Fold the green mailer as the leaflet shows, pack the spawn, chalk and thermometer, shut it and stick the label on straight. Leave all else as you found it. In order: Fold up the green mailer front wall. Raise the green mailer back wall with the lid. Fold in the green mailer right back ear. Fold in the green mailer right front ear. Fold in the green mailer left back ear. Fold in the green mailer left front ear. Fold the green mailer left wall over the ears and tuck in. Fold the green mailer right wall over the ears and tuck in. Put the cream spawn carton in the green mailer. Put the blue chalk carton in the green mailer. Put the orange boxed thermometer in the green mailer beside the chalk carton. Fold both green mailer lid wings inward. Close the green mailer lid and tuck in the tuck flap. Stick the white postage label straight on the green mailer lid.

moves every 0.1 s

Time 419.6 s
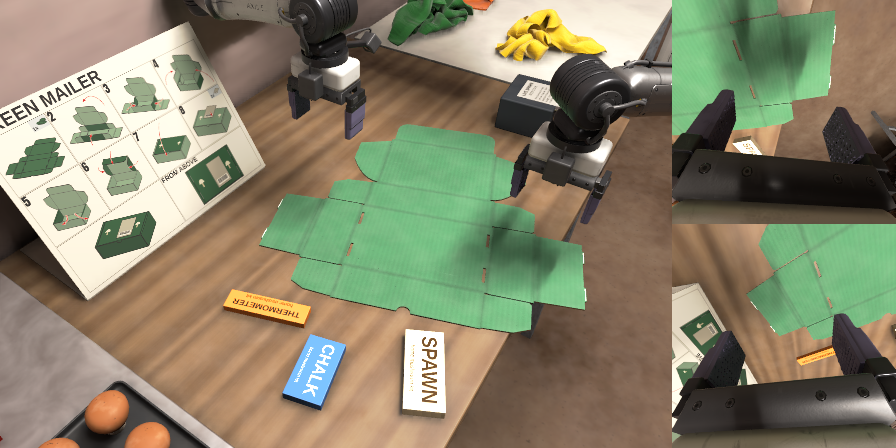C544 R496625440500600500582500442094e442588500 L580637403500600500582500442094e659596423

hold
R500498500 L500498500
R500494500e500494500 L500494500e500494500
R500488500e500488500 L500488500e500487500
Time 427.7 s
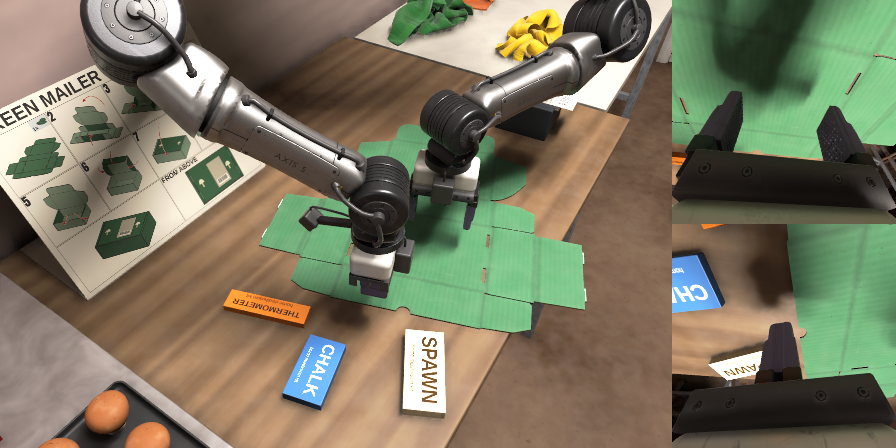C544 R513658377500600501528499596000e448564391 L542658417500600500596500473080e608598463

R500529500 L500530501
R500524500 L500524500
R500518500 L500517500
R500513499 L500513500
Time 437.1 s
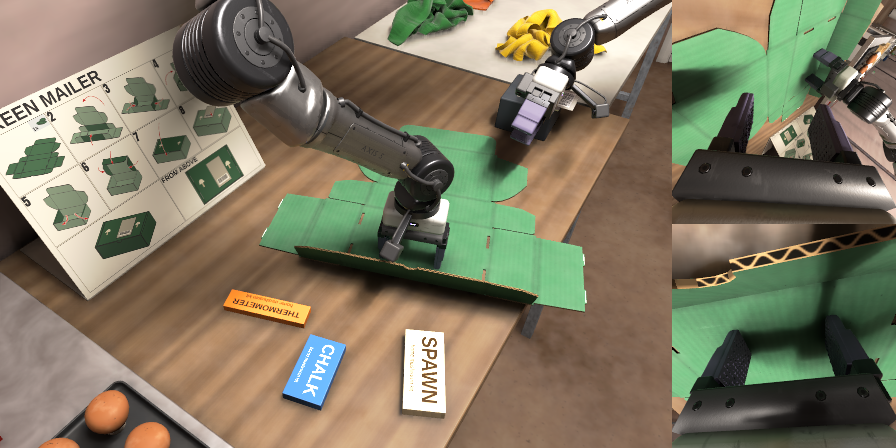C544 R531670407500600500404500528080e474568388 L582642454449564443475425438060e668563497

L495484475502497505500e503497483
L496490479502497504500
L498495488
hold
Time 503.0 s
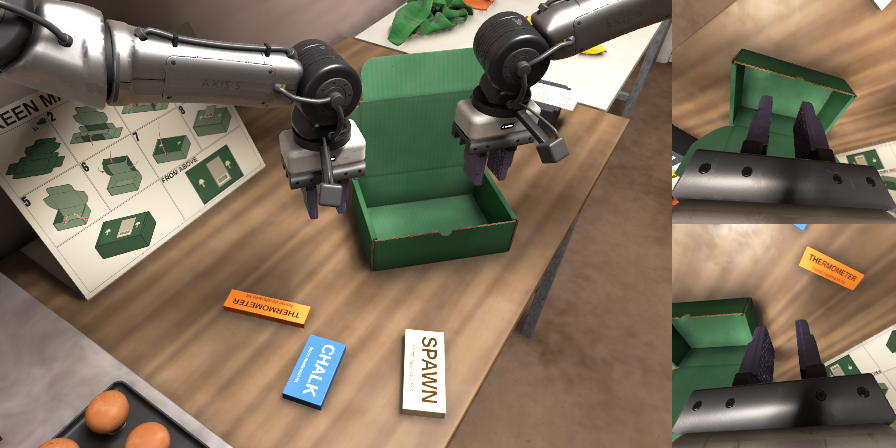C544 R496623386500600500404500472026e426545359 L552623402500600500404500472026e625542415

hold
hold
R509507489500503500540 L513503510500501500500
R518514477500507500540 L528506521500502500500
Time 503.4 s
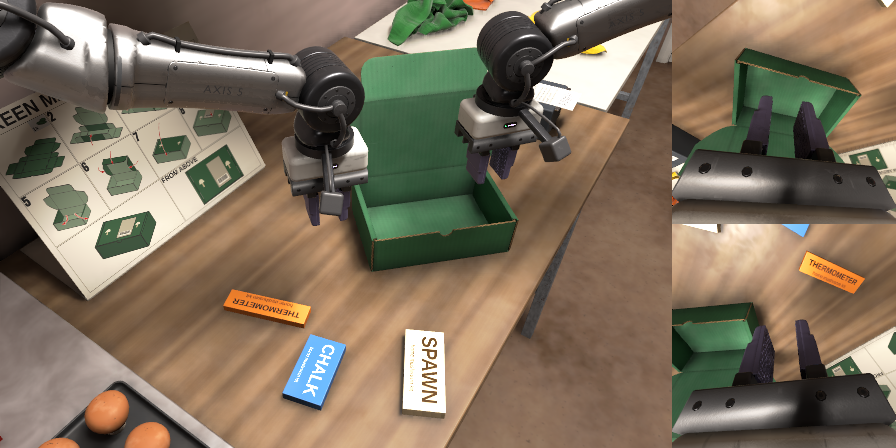C544 R498625383500600500403500475026e427545359 L555624405500600500404500473026e627541416

R529521467500510500540 L541507530500503500500
R534525460500512500540 L546509534500503500500
R536528455500513500540 L548510536500503500500
R537529454500513500500 L549510537500503500500
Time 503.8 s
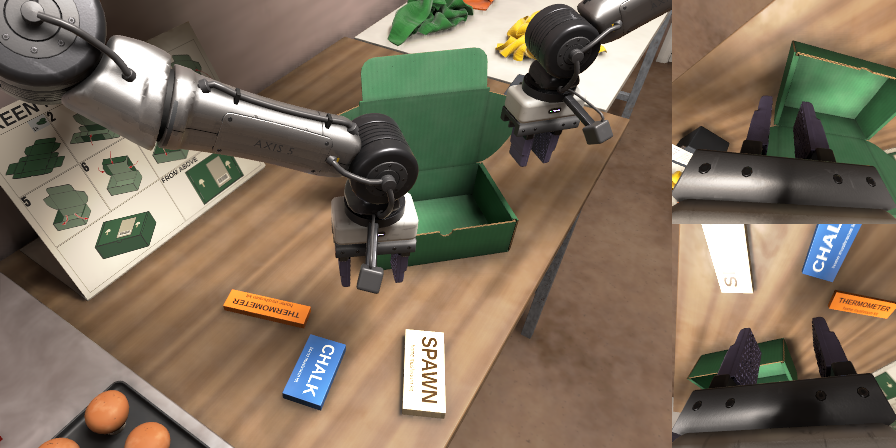C544 R513637365499600501400499493061e440549357 L576628420500600500403500478026e641537431

R536528455500513500500 L548509536500503500500e528486549
R535526457499513499500 L546509536500504500500e524487551
R528521466499510499500 L540508531e518488546
R519516476499507500500 L530506523500502500500e512490535
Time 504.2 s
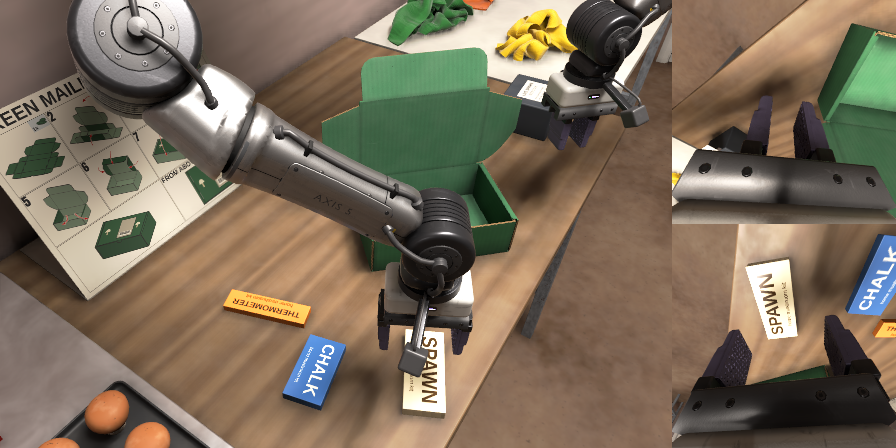C544 R526646349500600501400500509078e459554359 L593631433500600500402499482026e651531451

R509508486499504500500 L516503512e506494518
R503503496 L505501503e501498505
R499500499
hold
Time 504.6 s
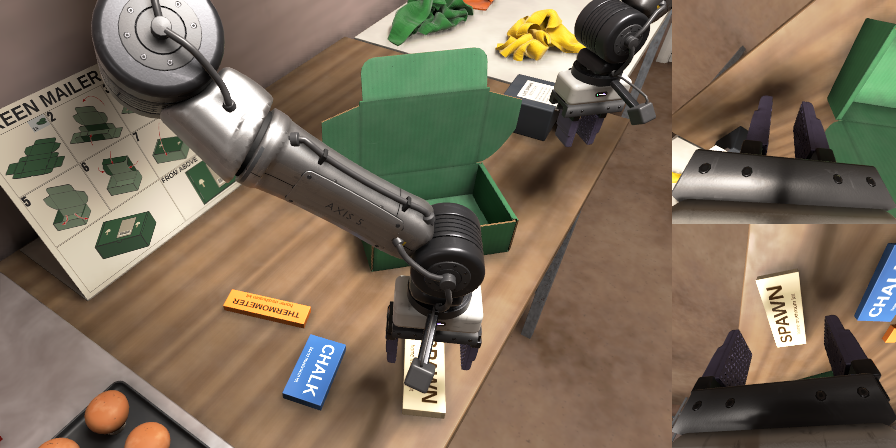C544 R528648346500600500401500513078e463554360 L597632436499600500401499483026e652529456

hold
hold
R501514506
R503528512500500500493
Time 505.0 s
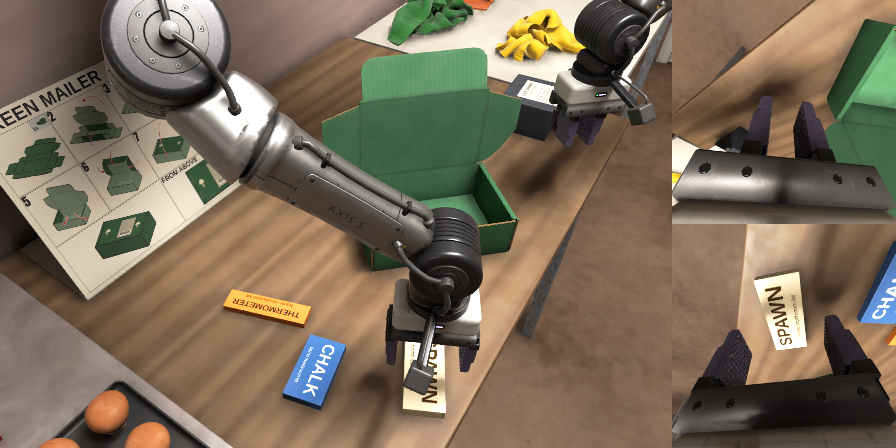C544 R528653347500600500401500513078e464555361 L597632436499600500402499483026e652529456

R504536515
R503537512500501500500
R502533507
R501525503
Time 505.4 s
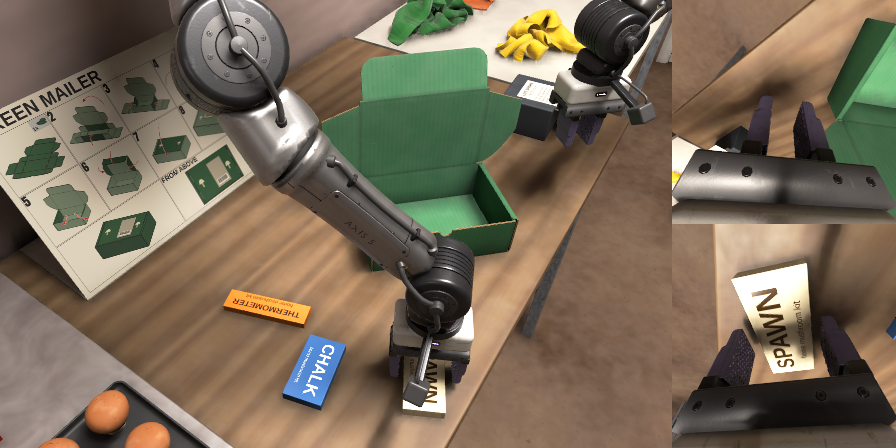C544 R530668352500600500401500513071e475562371 L597632436500600500402500483026e652529456

R500514500
hold
hold
R500499499500500500480
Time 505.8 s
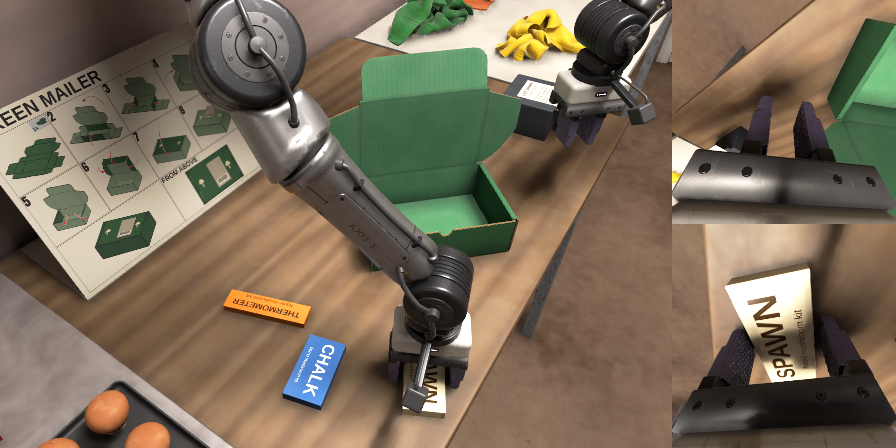C544 R530670352500600500401500513071e479563374 L597632436500600500402499483026e652529456

hold
R500500500
hold
hold
R500500500
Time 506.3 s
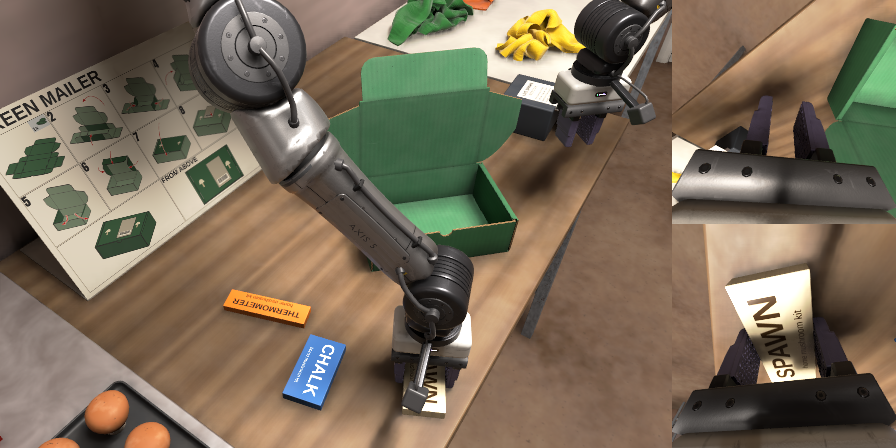C544 R530670352500600500401500513055e479563374 L597632436500600500402499483026e652529456

hold
hold
R500500500500500500496
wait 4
R500486503
R500471508
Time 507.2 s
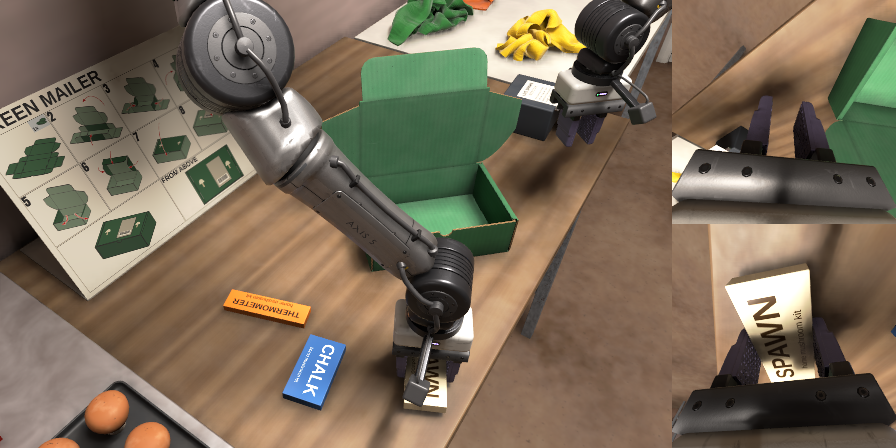C544 R530666353500600500401500513054e476563372 L597632436500600500402500483026e652529456

R498459515
R499454524500499500500e465487477
R500460539500497501500e474490485
R500469552501495501500
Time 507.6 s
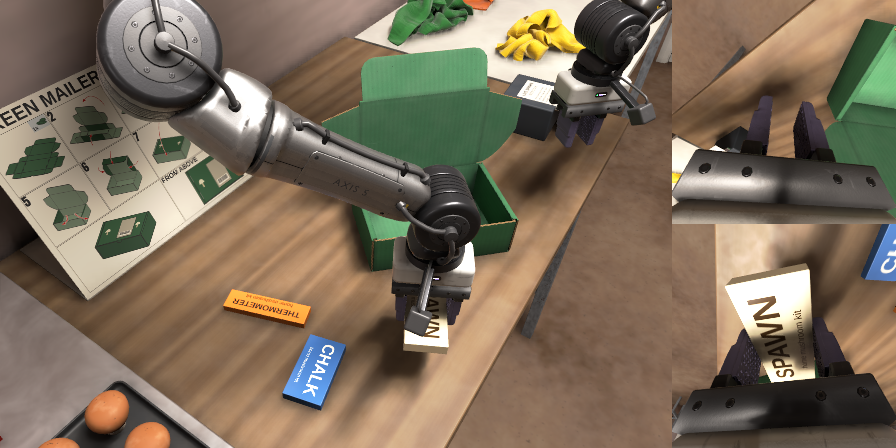C544 R529649363500600499401500511054e461558363 L597632436499600500402499483026e653529456

R499483563501492500500
R498495567501491500500
R499500569500490500500
R499501569500490500500
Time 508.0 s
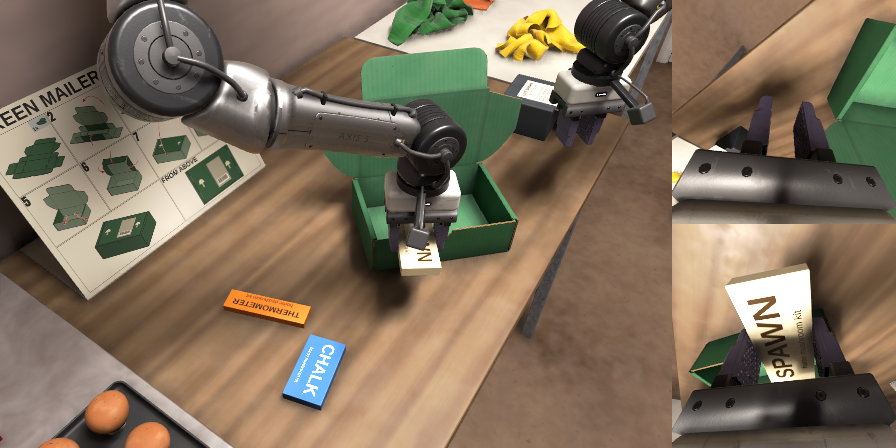C544 R529645395500600500400500496054e459563369 L597632436500600500402499483026e653529456

R499501567500491500500
R499500562500491500500
R499500551501492500500
R499500537501495500500
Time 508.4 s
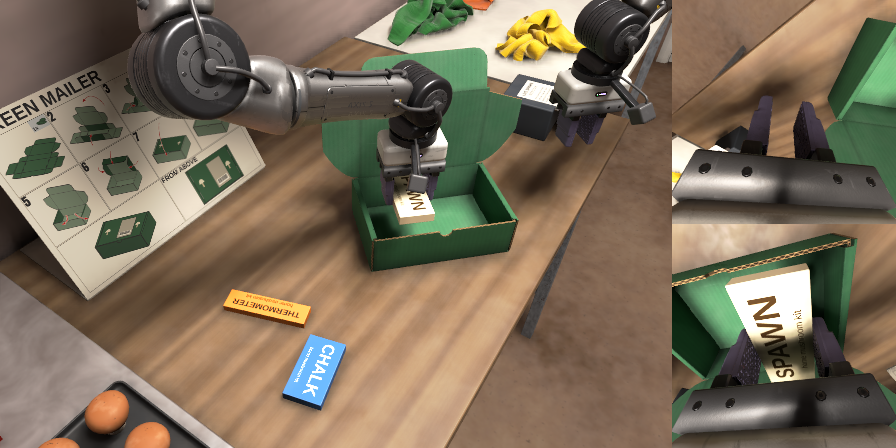C544 R528646418500600500401500485054e463569379 L597632436500600500402500483026e653529456

R499500519
R500500506500499500500
hold
hold
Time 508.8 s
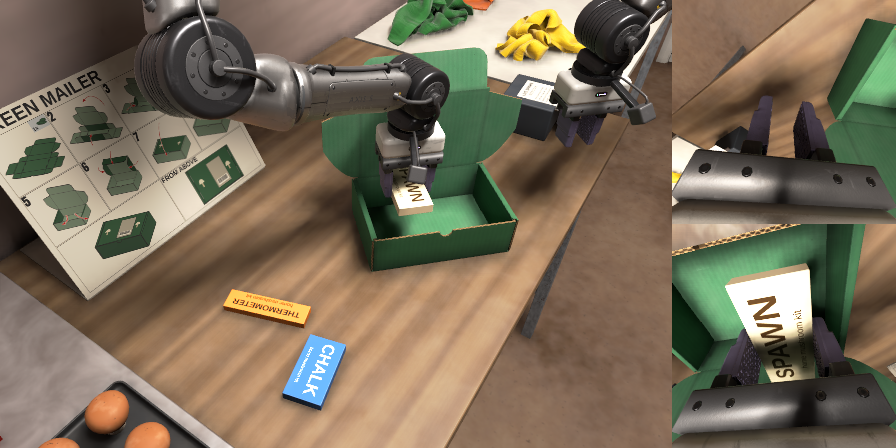C544 R528646423500600500402500483054e464570382 L597632436500600500402499483026e652529456

R500511500
R500524500
R500532500
R500534500
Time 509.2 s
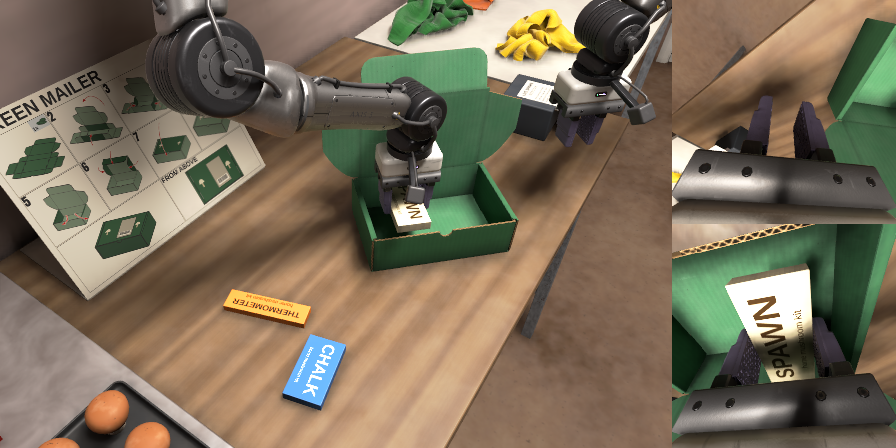C544 R528657423500600500402500483054e466572385 L597632436500600500402500483026e653529456

R500530500
R500524500
R500520500
R500517500500500500510
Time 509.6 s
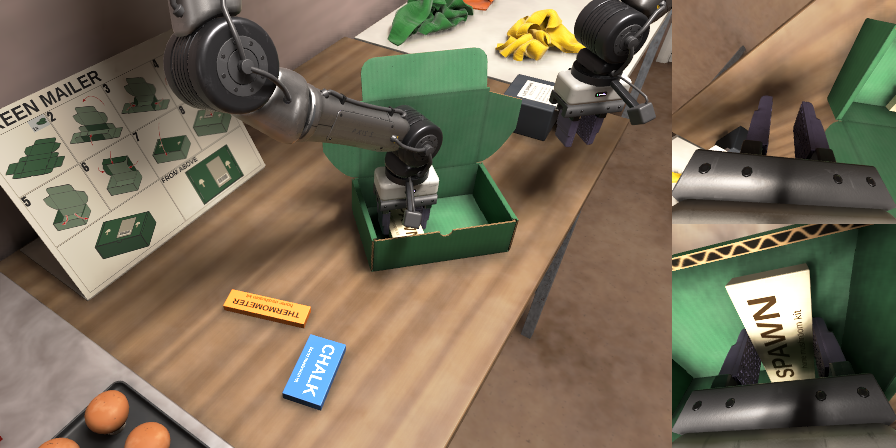C544 R528667423500600500402500483054e469574391 L597632436500600500402500483026e652529456

R500510500500500500509
hold
hold
hold
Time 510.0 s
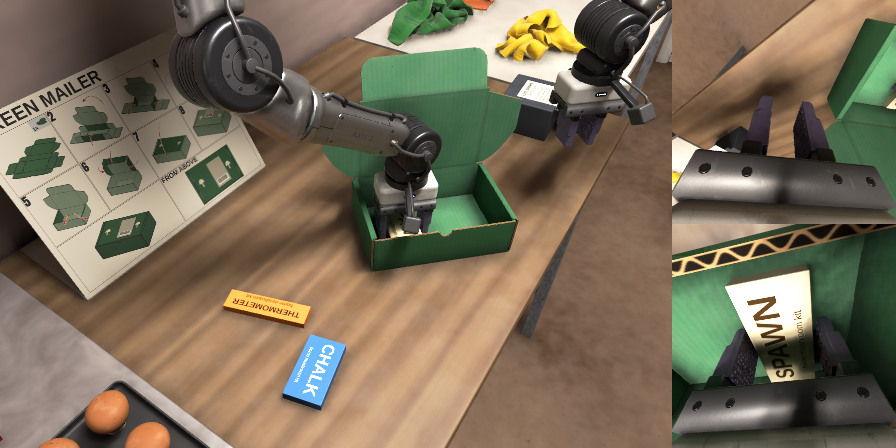C544 R528669423500600500402500483063e470575392 L597632436500600500402499483026e652529456

hold
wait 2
R500484500
R500466500
R499453498e488490475
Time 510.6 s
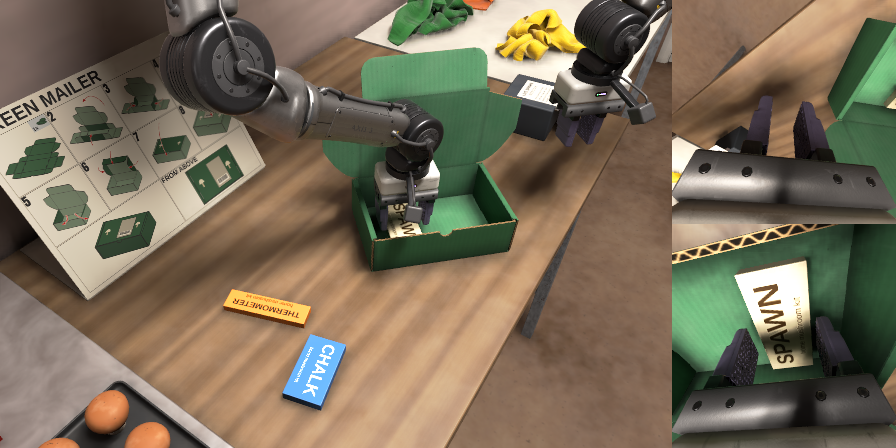C544 R528662423500600500402500483063e467573389 L597632436500600500402499483026e653529456

R497448493500501500516
R486463472500506500500
R474484450500510500500
R467497438500512501500
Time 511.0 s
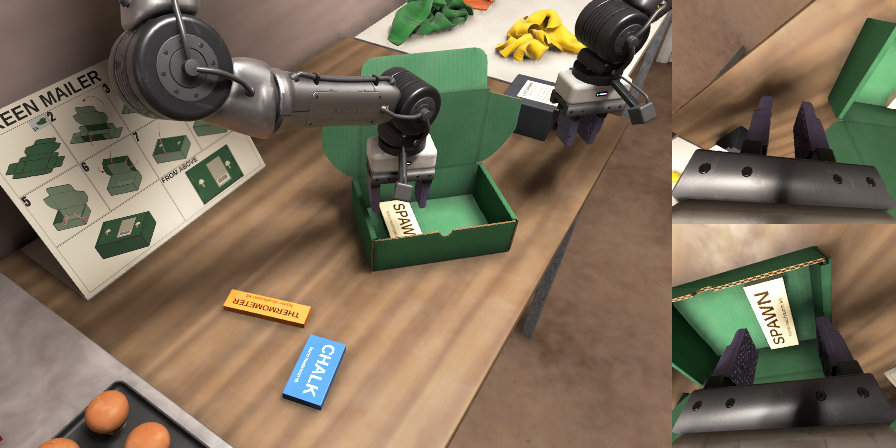C544 R522646411500600500400500491063e456567376 L597632436500600500402499483026e653529456

R467501436500513501500
R469503437500513500500
R468504437500513500500
R467503436500513500500
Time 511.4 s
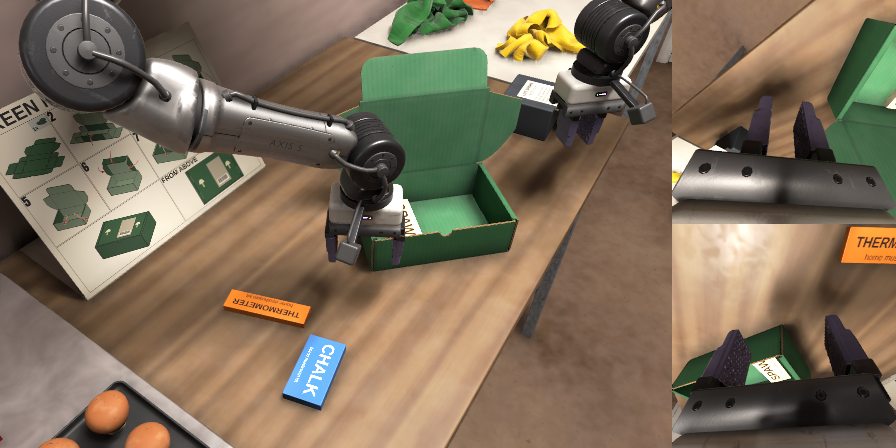C544 R508647384500600500401500510079e441558366 L597632436499600500402499483026e652529456

R467503436500512500500
R469503438500512500500
R471503442500512500500
R476502453500510500500
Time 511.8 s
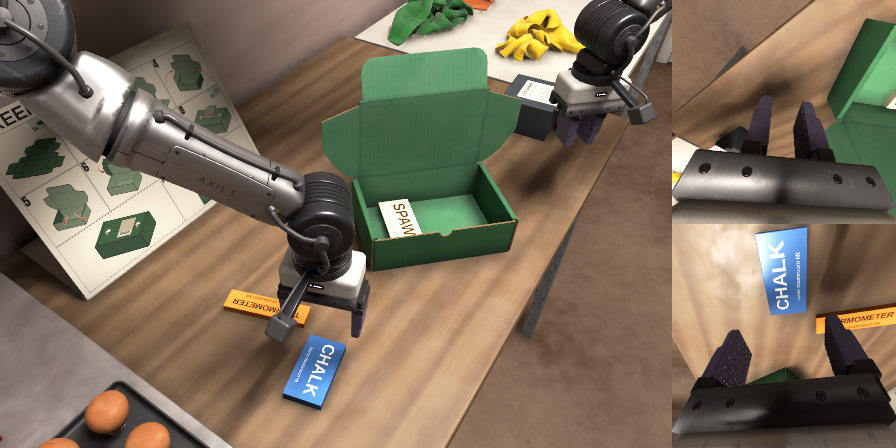C544 R494648356500600501404500529079e432550361 L597632436499600500402499483026e652529456

R482501466499507500500
R491501483
R497501495500501500500
hold
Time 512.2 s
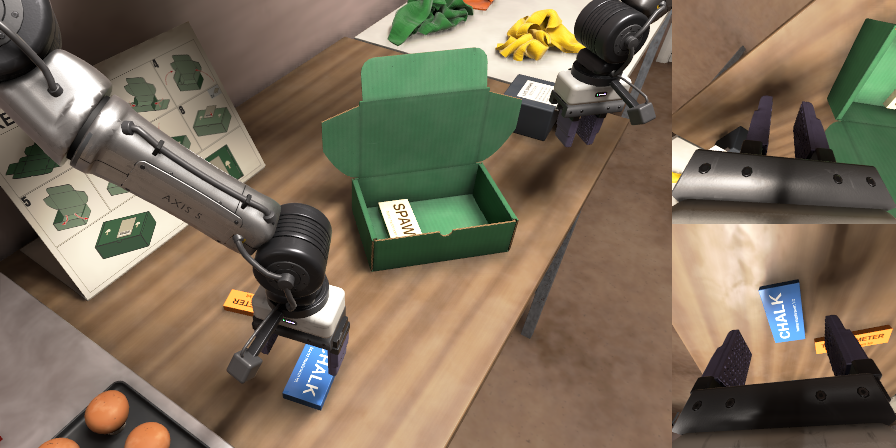C544 R489649347500600500406500535079e430548360 L597632436500600500402499483026e653529456

hold
hold
hold
R501500501
R501500502
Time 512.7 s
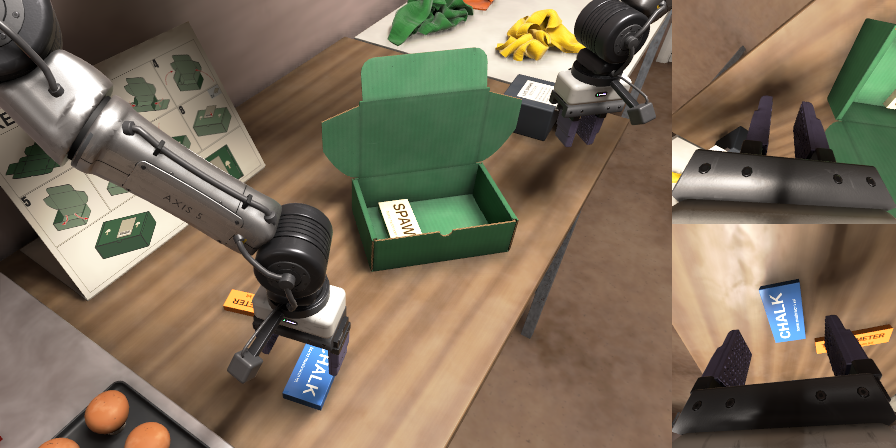C544 R490649347500600500406500535079e430548360 L597632436500600500402499483026e652529456

hold
hold
hold
R503513505
R506527511500500500492
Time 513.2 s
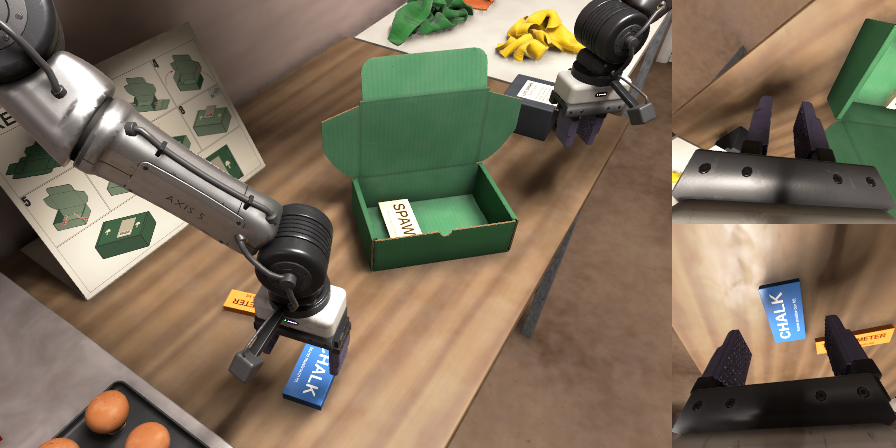C544 R490651348500600500406500535079e431550361 L597632436499600500402499483026e652529456

R507535515
R506536512
R503532506
R501525502
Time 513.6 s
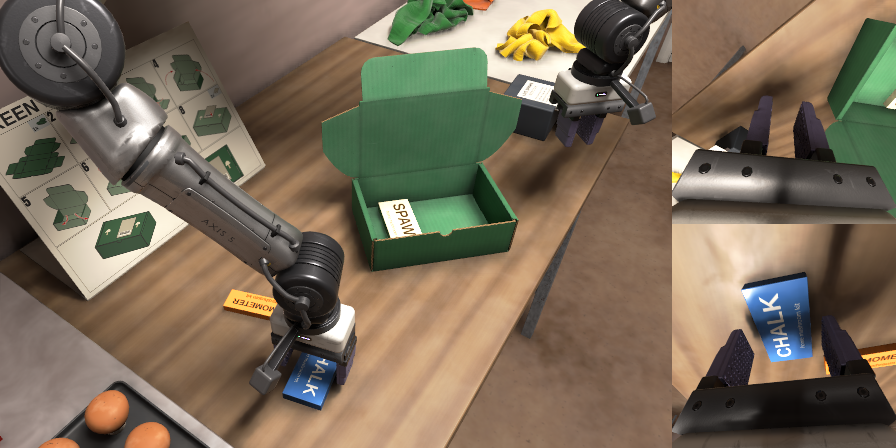C544 R492665353500600500406500535073e441558367 L597632436500600500402500483026e652529456

R500513500
R500504500
hold
R500500500500500500480
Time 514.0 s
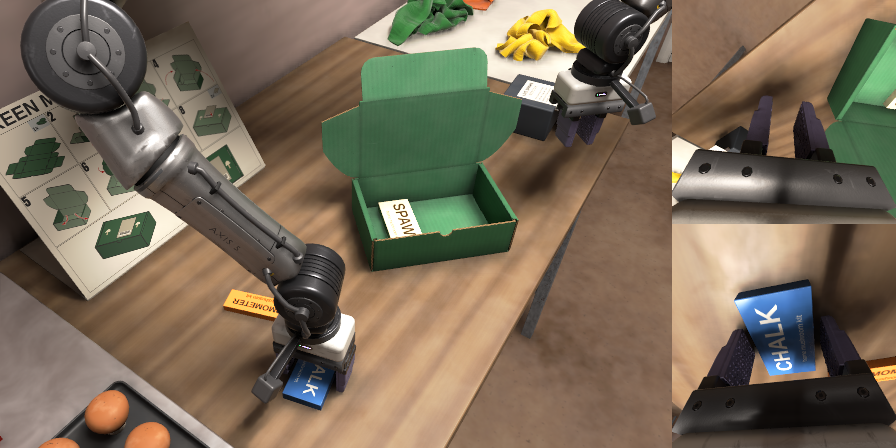C544 R492670353500600500406500535071e443560368 L597632436500600500402499483026e652529456

R500499500
hold
hold
hold
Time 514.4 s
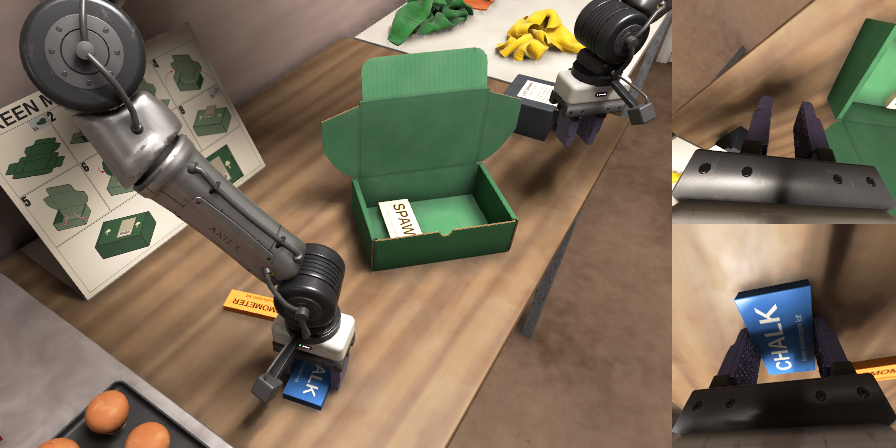C544 R492669353500600500406500535055e443560368 L597632436500600500402499483026e652529456

hold
hold
R500500500500500500495
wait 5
R503485503e492492492
R506469507
R511456514
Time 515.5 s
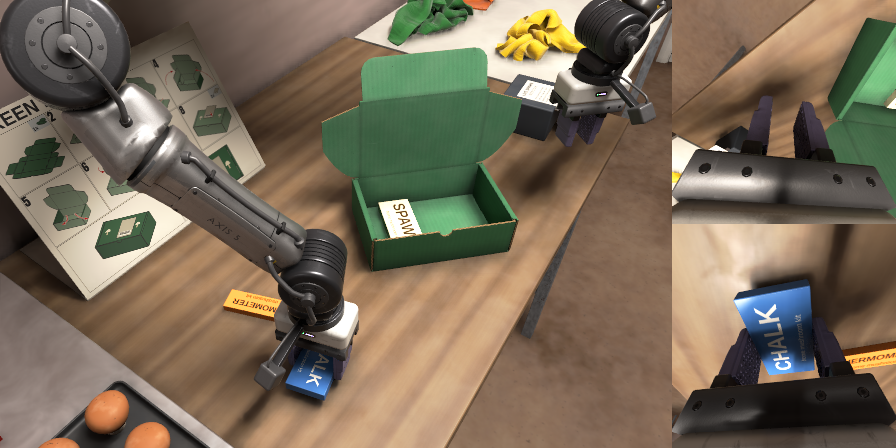C544 R494663354500600500406500535054e439557365 L597632436500600500402499483026e653529456

R518450524500499500500
R529460537500495500500
R538474547500491500500
R543488555501489500500
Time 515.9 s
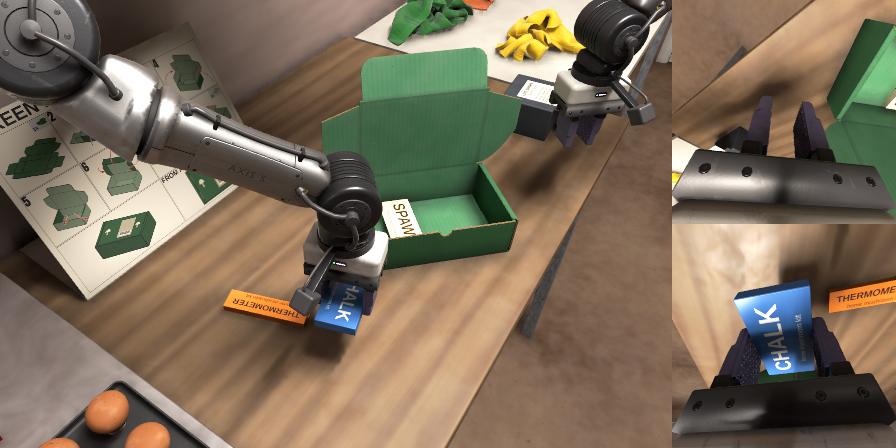C544 R505646369500600499404500528054e438555363 L597632436499600500402499483026e653529456

R544497557501488500500
R544501557500487500500
R545501557500487500500
R545500557500487500500
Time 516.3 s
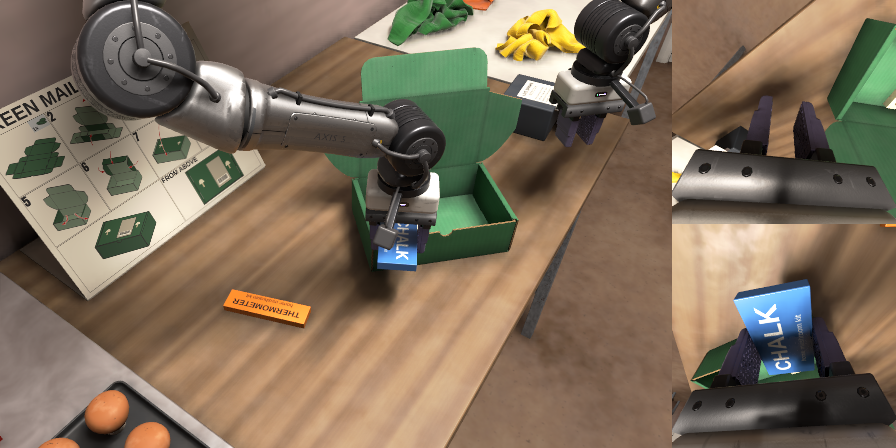C544 R522645391500600500401500512054e456564371 L597632436500600500402500483026e652529456

R544500557500487500500e551514523
R543500556500487500500
R541500552500488500500
R534500543501490500500
